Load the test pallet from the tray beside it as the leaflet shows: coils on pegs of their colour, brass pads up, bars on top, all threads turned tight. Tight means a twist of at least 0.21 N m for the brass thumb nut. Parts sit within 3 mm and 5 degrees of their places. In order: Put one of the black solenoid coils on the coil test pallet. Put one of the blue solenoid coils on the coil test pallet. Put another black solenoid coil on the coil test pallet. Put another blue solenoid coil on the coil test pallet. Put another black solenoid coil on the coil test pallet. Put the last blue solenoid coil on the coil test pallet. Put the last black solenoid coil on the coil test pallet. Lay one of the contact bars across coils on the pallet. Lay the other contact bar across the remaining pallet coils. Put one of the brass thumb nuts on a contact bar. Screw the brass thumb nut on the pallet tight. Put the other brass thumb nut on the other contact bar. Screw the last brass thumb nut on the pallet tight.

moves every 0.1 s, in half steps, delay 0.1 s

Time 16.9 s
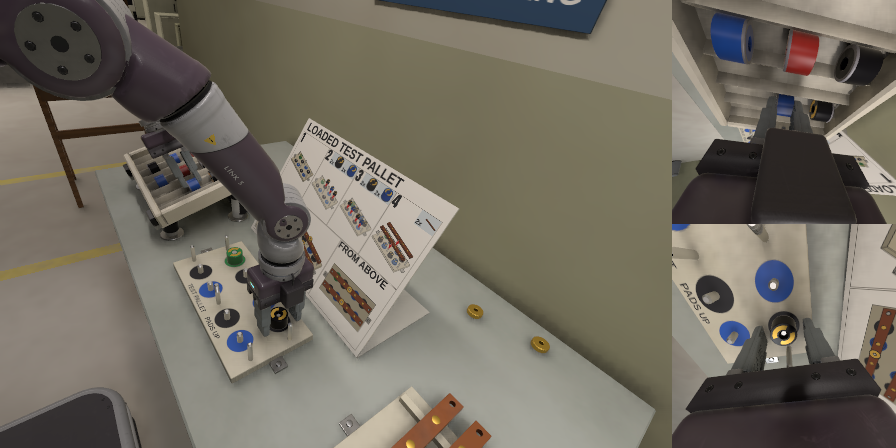C535 R489622343500600500580500559052e445512328 L427601422542590487577473558023e372489411

R496490501 L496492501
R496478501 L494482501
R495460503 L493468497500502498500
R489440506503500503500 L492456493501508496500
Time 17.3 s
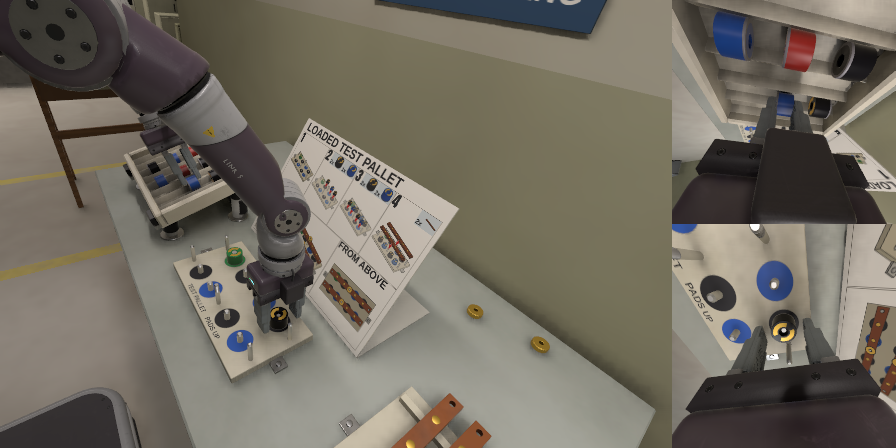C535 R489620343500600500580500559052e445510328 L427599423542590487577473558023e371488411

R471432516508500509500 L492454483504520491500
R444440533517500513500 L497464466506538482500
R420448548525500519500 L504472450509554476500
R404452557530500524500 L506478443511562473500
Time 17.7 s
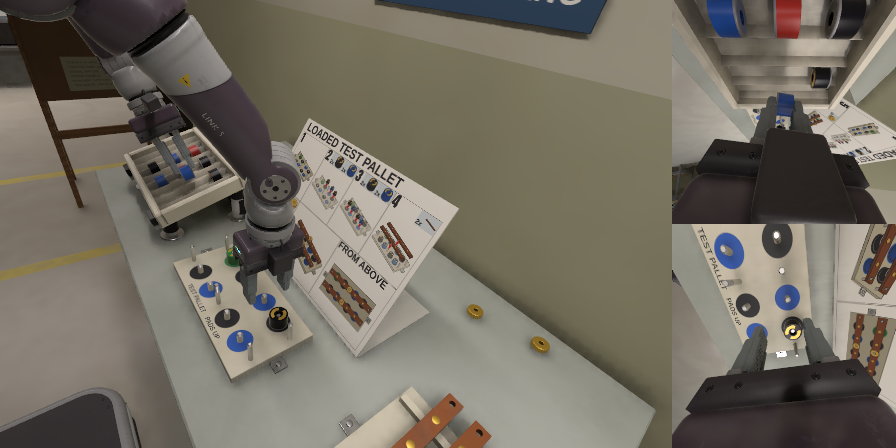C535 R481606349494599509581500559052e442498327 L426590417547586481584462539023e367482408

R397452563534500525500 L505482440512564471500
R395454565534498527500 L505482438512566469500
R395454565534498527500 L503482438510566469500
R395452563534500527500 L503482438510566469500
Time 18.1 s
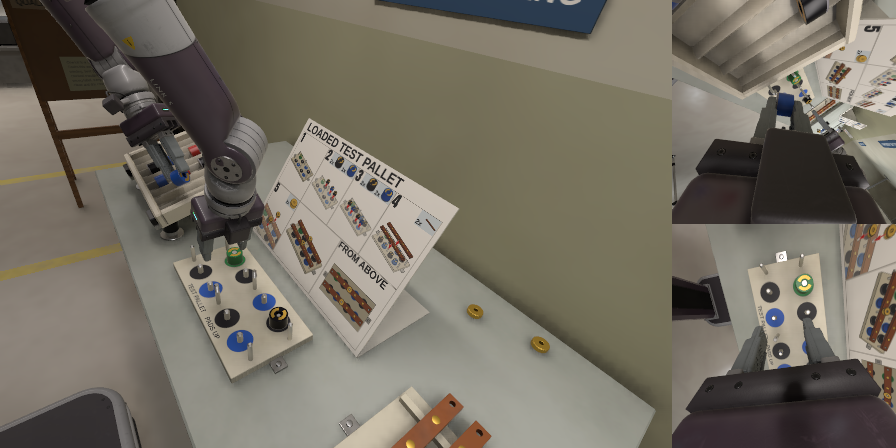C535 R459596362476592532580500560052e436488328 L428586404552577464581442492023e363484405

R401456562534500525500 L503484438512564469500
R410464558529500522500 L504486440512562471500
R425476553522500518500 L505492446509552476500
R442490545517500511500 L508502453506538482500
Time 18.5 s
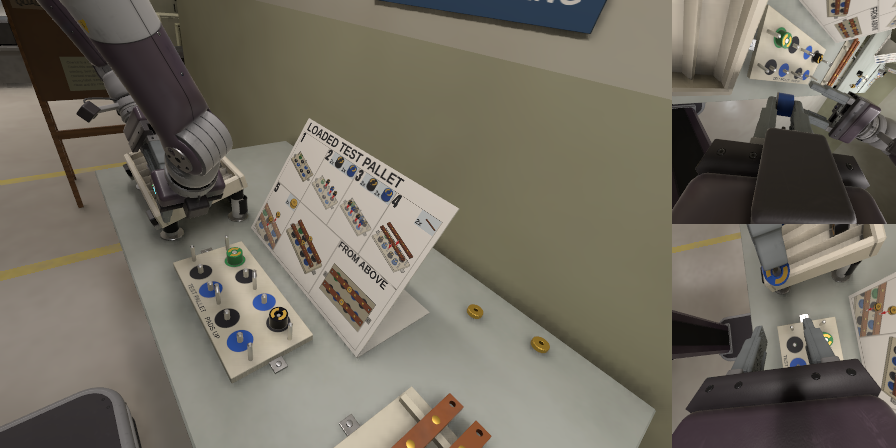C535 R439588376463578550580500560052e430483330 L429583391548570447554429454023e364486402

R460500533509500506500 L509508465504524489500
R479504517 L506508478501512496500
R489504506 L502506489
hold
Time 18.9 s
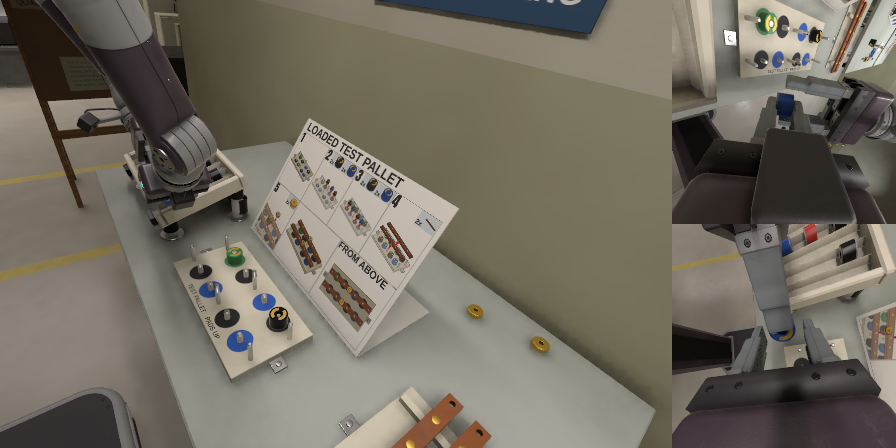C535 R432588382460574554580500559052e428484334 L431584385543569442541427445023e367490401

hold
R498498500
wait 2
R498498498500500500460
R498498498500500500460
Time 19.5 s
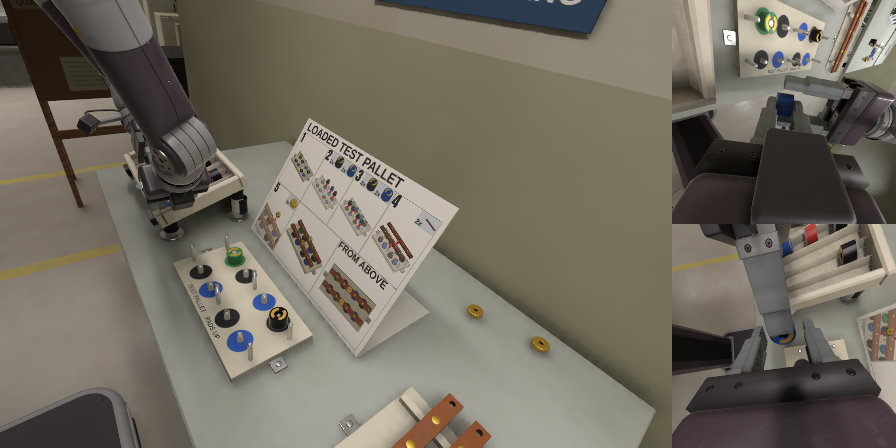C535 R432589382460574554580500559052e428484334 L431585384543569442541427445023e367490400

R498498500500500500460
R498498500500500500490
R498498500500500500490
R498498500500500500490 L498498498500500498500
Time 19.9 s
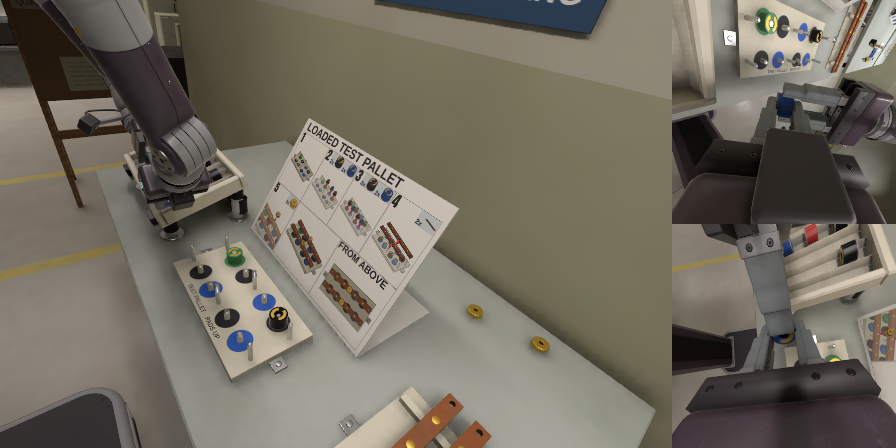C535 R432589382459574554580500560032e428484334 L431585384543569442541427445023e367490400

hold
hold
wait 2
L498498498500500500517
hold
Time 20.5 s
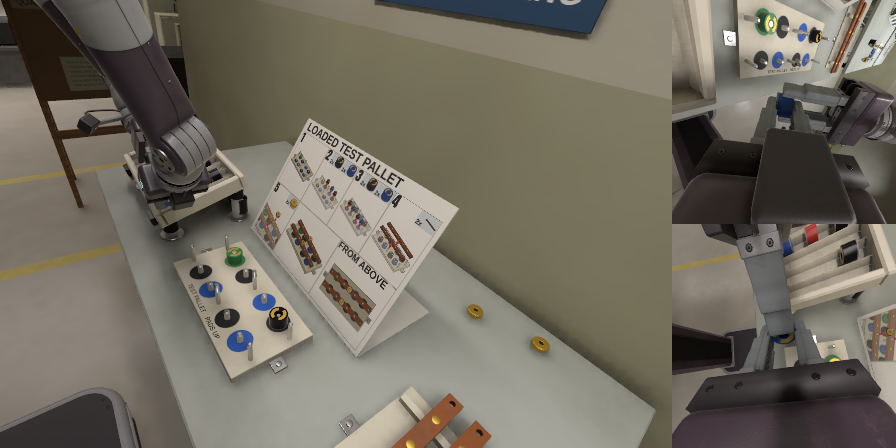C535 R432589382460574554580500560032e428484334 L431585384544569442541427445023e367490400

hold
hold
R500504498 L496492501
R505508493500500498500 L491486508502502498500
R521516483495500495500 L488480521507510496500
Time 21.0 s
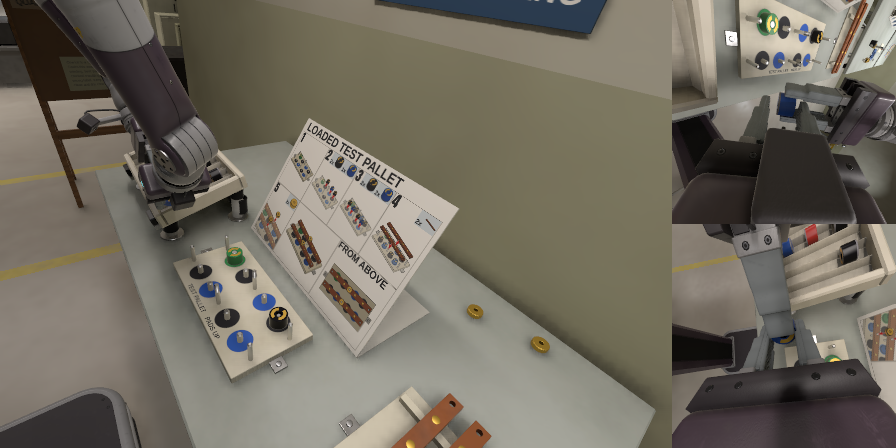C535 R432589382459574554580500560032e428484334 L430584385544569442541428445040e367490400

R543522470485500489500 L488482537517520494500
R563526462478500482500 L492488549527534490500
R579526457473500477500 L499498553538546486500
R586526453468500476500 L504506556544552485500
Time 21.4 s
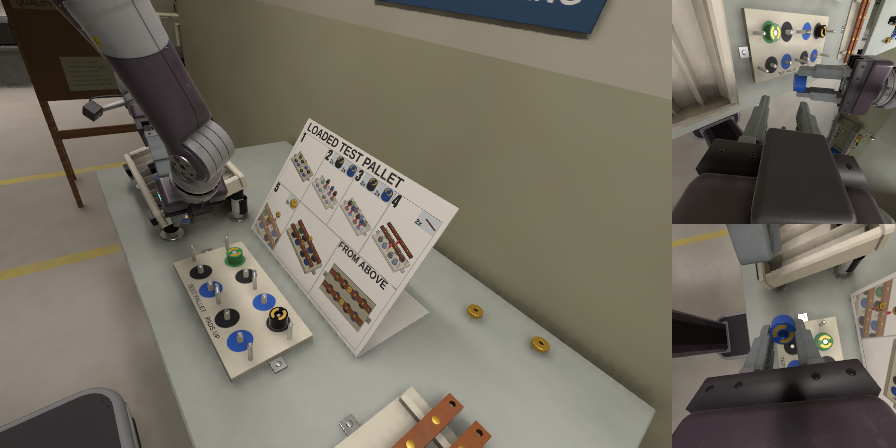C535 R443594375466583545580500560032e431486333 L429581394537575446524436427040e366487403

R588524451466500475500 L504508558548554484500
R588524451466502475500 L504508558548554484500
R588524451468502474500 L506506558548554484500
R584524451468500474500 L507508560550554483500
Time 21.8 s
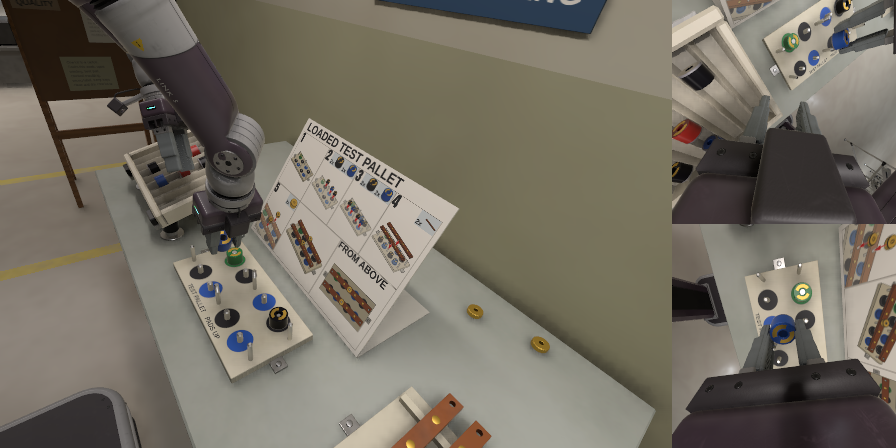C535 R463600364481595524580501559032e435489332 L430584406528587461484464408040e367487404

R581524456470500476500 L507508560550556483500
R568530463475500479500 L509506561548556486500
R547540473480500484500 L509506561548554486500
R527544484487500488500 L510508557546548484500
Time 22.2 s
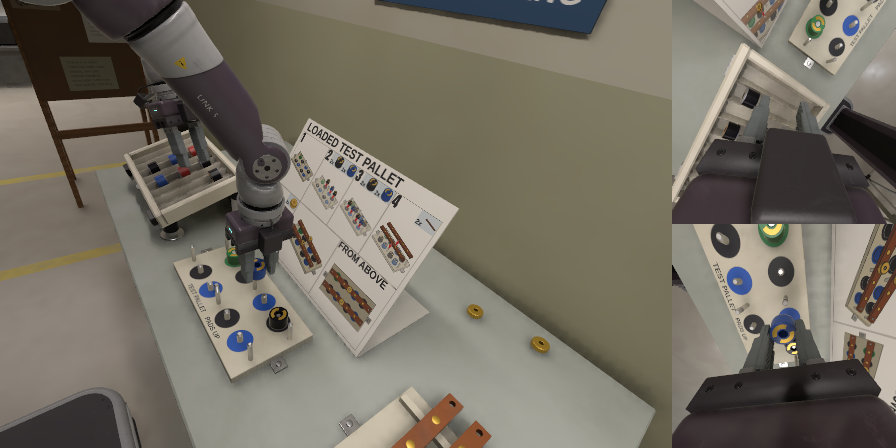C535 R478605356495600506580501560032e439496333 L432585418527594479448496415040e368488404

R509540494 L510514549540542485500
R500530498 L511522534530532489500
R498516498 L511526522519520494500
R498504500 L508524510509510496500
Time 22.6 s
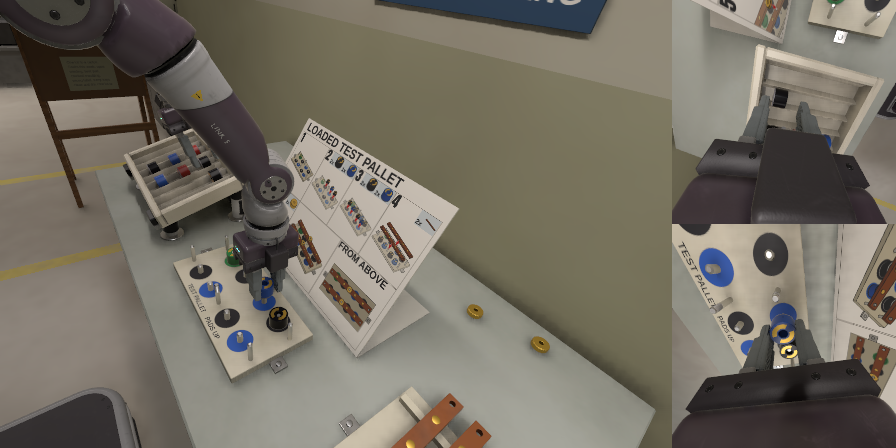C535 R481615354499600501580500560032e441504334 L435590429533594497424524440040e368490404

L503514503
L500504502502500500500
L498500500502500500500
hold
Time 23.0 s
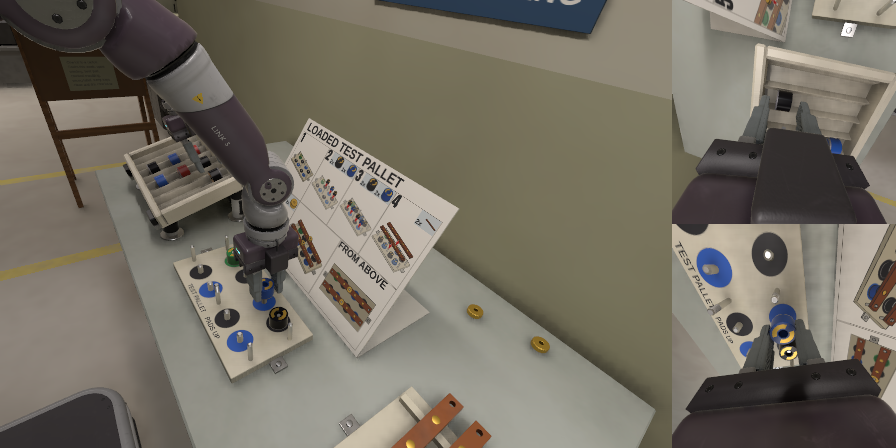C535 R482615354500600501580500560032e441504334 L436592430533594499423527442040e369493405

hold
hold
hold
R496500499498500498500 L497504503
L497508503
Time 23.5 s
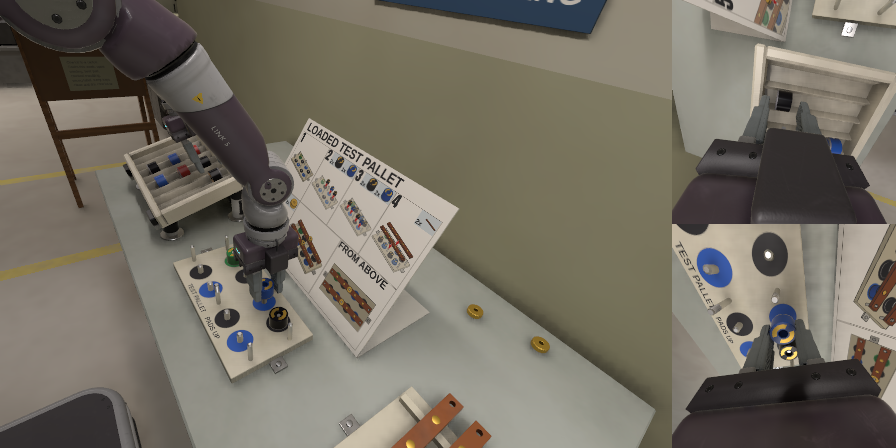C535 R482615354500600500580500560032e441504334 L436593430534594499423527443040e369493405

R496502501 L498508502
R498504500 L498506502
R498506498 L500508500
R498506498 L502510500
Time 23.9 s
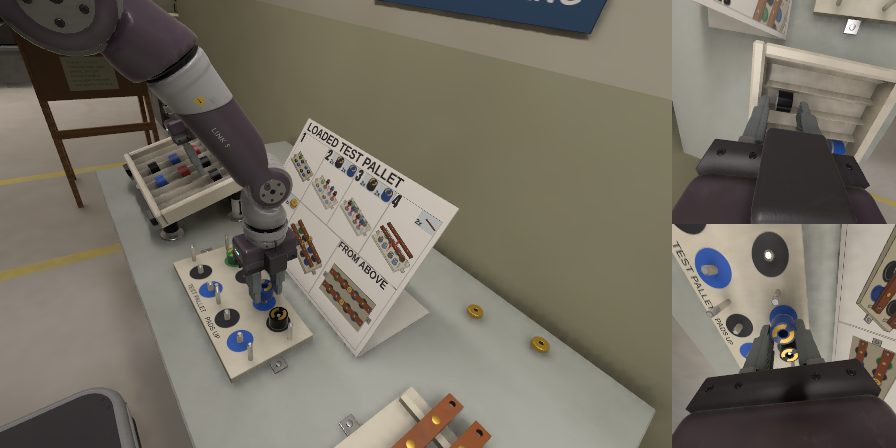C535 R481616354500600500580500560032e441505335 L436595431534594499423527442040e370495406

R498506498 L502508500
R498508500 L500506500
R498510498
R498510498 L498500498
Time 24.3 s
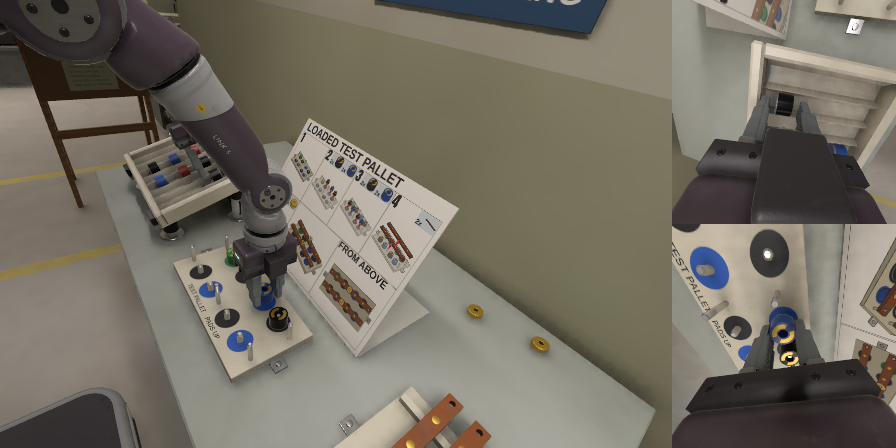C535 R481619354500600500580500560032e441507335 L437597431533594499423527443040e371497406

R498508498
R498508498
R498508498
R498506498
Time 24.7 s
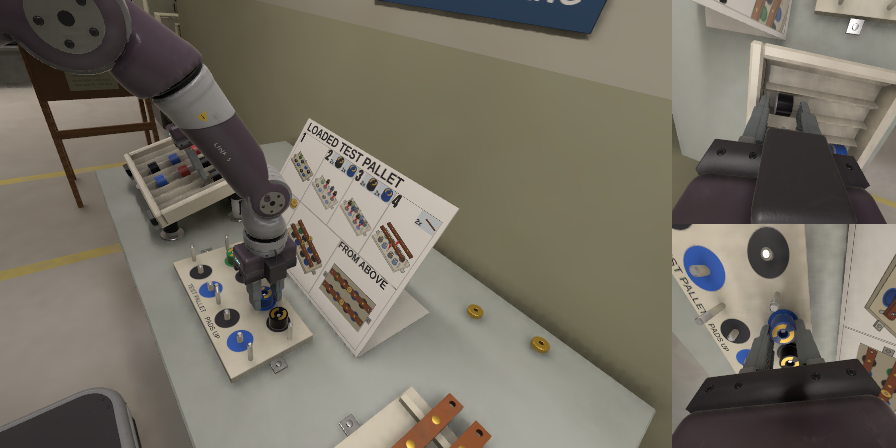C535 R481621354500600500580500560032e441509335 L437597431534594499423527442040e371497406

hold
hold
hold
R498500498500500500520 L498498500500500500460
hold
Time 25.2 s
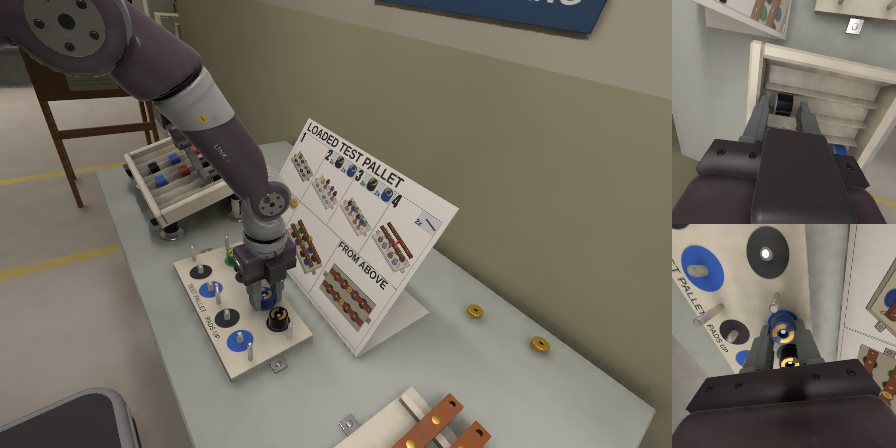C535 R481621354500600500580500560032e441509335 L437597431534594499423527442040e371497406

hold
L498498498
R496492501 L498492498
R496478501 L496482499
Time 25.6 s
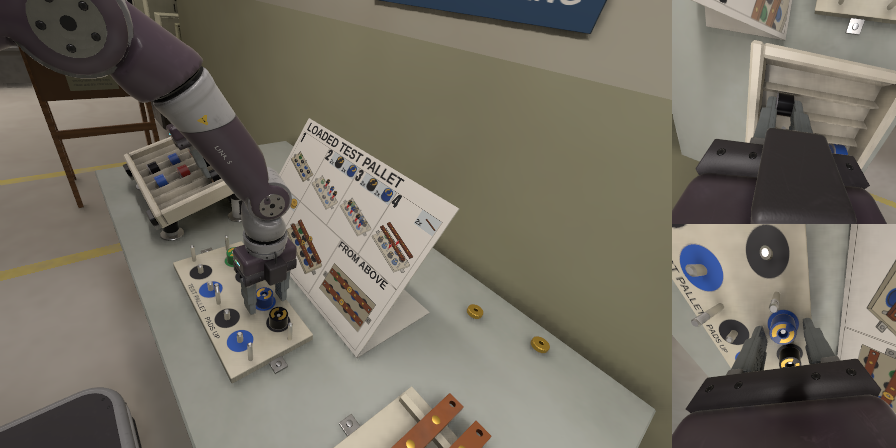C535 R481622354500600500580500559052e441510335 L437597431533594499423527442023e371497406

R496460501500500502500 L493468497498498500500
R492440502502500502500 L490456492494494501500
R479434509507500505500 L486456481485484505500
R459442519515500511500 L484468465472470510500
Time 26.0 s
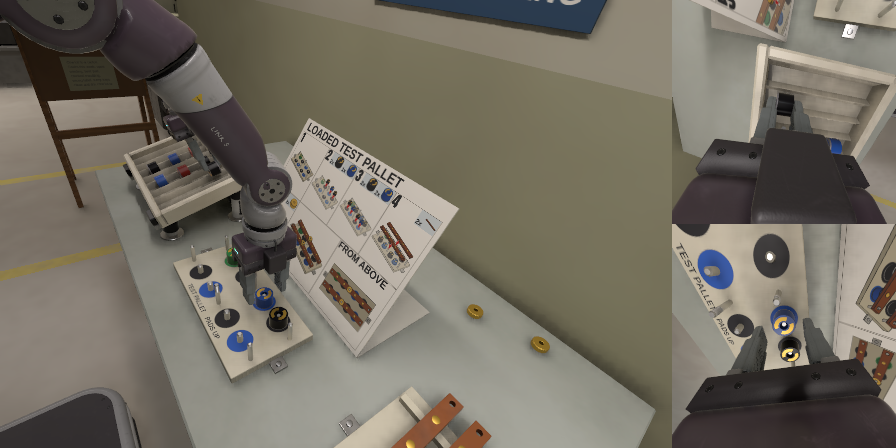C535 R481614354500600501580500560052e440503335 L436591430533594498424526440023e369492405

R444452526520500516500 L485480450462456514500
R433460533525500519500 L485490440456450515500
R428462536527500521500 L487492437452448516500
R428462536527500523500 L487490437450446517500
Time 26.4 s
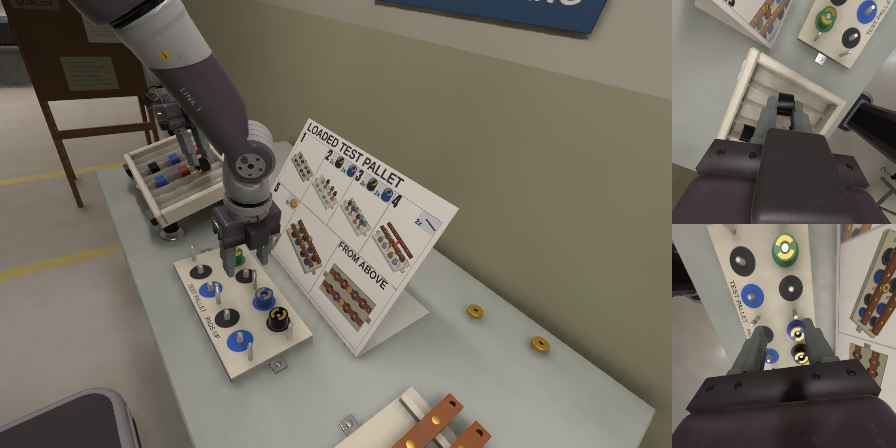C535 R470603360490598514580500559052e436492333 L433586420527595483445501417023e369488404

R426462536529498522500 L486490435450446517500
R426462536529498522500 L487490437452446516500
R427460534527500523500 L487490437452446516500
R427460534527500523500 L489488437450446515500
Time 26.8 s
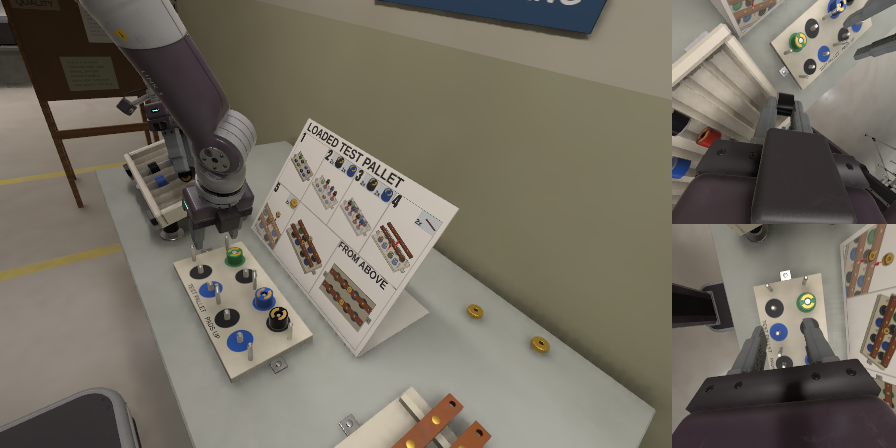C535 R456596367477592531580500560052e433486331 L431585408526589464478469407023e369488404

R430464535527500521500 L491488440452446514500
R434470537525500519500 L492490442454448516500
R440480535520500516500 L495496446460454513500
R452492533514500509500 L500502453470464511500
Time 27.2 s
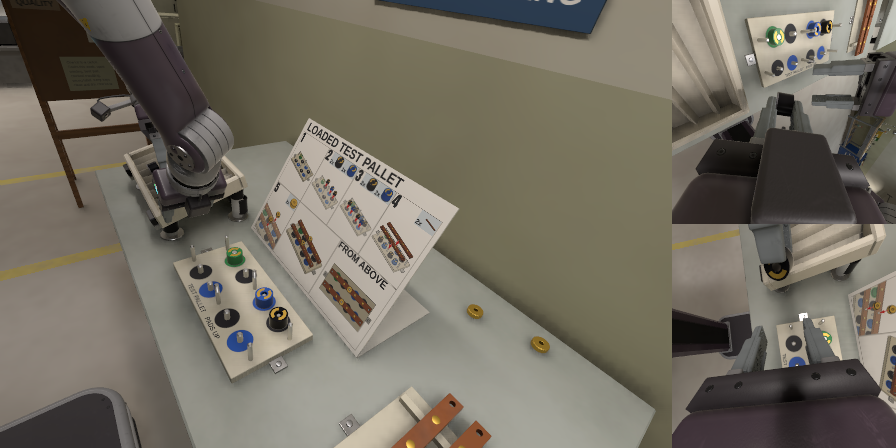C535 R440588375463579549580500560052e430483331 L429582393536576446524436427023e367487403

R465502526509500506500 L504508462479478507500
R481506516 L505510476488490503500
R490504510 L504506489496496501500
L499502494
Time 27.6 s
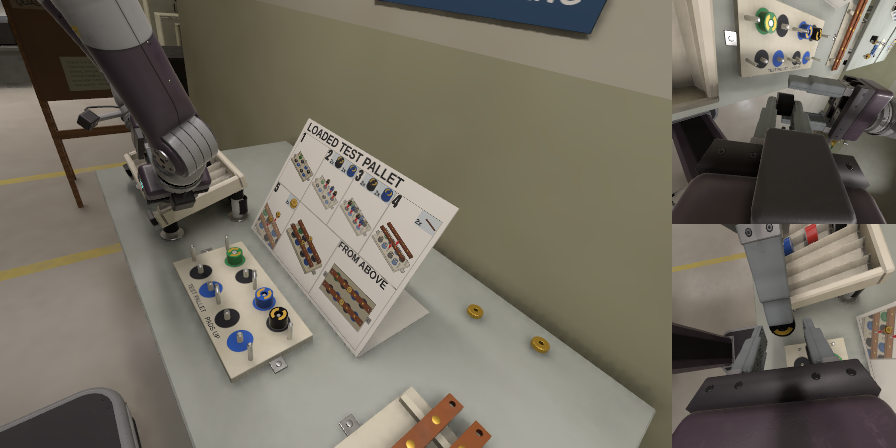C535 R433588381459573555580500560052e428484333 L430584385543568441540427445023e368489401

hold
hold
hold
hold
